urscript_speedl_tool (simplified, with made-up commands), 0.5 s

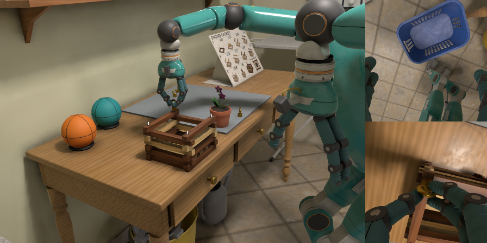R -50 362 1041, 0 100 1, 96 1 -28, 5, tips 0 -12 145, 12 12 147, -12 9 147. L 206 295 516, 0 100 1, -50 -1 87, 126, tips 0 75 145, 12 -74 147, -12 -74 147. Base. Camera 514, -2 39 92, 100 5 0

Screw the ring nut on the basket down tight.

right: speedl(in_tool([0.007, -0.010, 0.001, 0.01, 0.00, 2.12]), a=5)
right: rq_move(255)
right: set_thumb([0.000, 0.014, -0.005])
right: set_index([0.000, -0.010, -0.002])
right: set_middle([0.000, -0.012, -0.004])
left: speedl(in_tool([0.000, 0.000, 0.000, 0.00, 0.00, 0.00]), a=5)
left: rq_move(0)
left: set_thumb([0.000, 0.000, 0.000])
left: set_index([0.000, 0.000, 0.000])
left: set_middle([0.000, 0.000, 0.000])
set_base([0.000, 0.000, 0.000])
